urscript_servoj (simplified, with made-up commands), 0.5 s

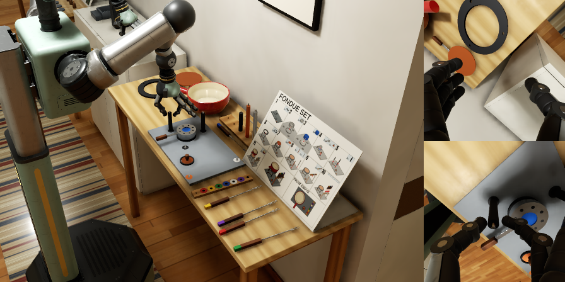R joints 122 13 -129 120 -49 12 -133, 423 -66 102, 0 0 -100, 81 -58 0, 21, tips 0 -20 145, 23 101 131, 0 18 147, -23 100 131. L joints 123 81 -113 109 -79 14 64, 491 422 203, 24 -24 -94, -53 78 -33, 88, tips 0 54 145, 23 -52 147, 0 -52 147, -23 -52 147. Torso joints 722. Base. Camera -223 -1559 1135, 39 71 -59, 87 -49 -1
right: servoj([2.1219, 0.2327, -2.2479, 2.1013, -0.8618, 0.2142, -2.3281])
right: rq_move(213)
right: set_thumb([0.000, -0.020, 0.145])
right: set_index([0.023, 0.101, 0.131])
right: set_middle([0.000, 0.018, 0.147])
right: set_ring([-0.023, 0.100, 0.131])
left: servoj([2.1554, 1.4194, -1.9761, 1.8955, -1.3778, 0.2359, 1.1219])
left: rq_move(77)
left: set_thumb([0.000, 0.054, 0.145])
left: set_index([0.023, -0.052, 0.147])
left: set_middle([0.000, -0.052, 0.147])
left: set_ring([-0.023, -0.052, 0.147])
set_torso([0.722])
set_base([0.000, 0.000, 0.0000])

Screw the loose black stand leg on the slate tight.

right: servoj([2.1154, 0.2402, -2.2421, 2.1042, -0.8673, 0.2068, -2.2738])
right: rq_move(255)
right: set_thumb([0.000, -0.012, 0.142])
right: set_middle([0.000, 0.005, 0.142])
left: rq_move(75)
set_base([0.000, 0.000, -0.0003])
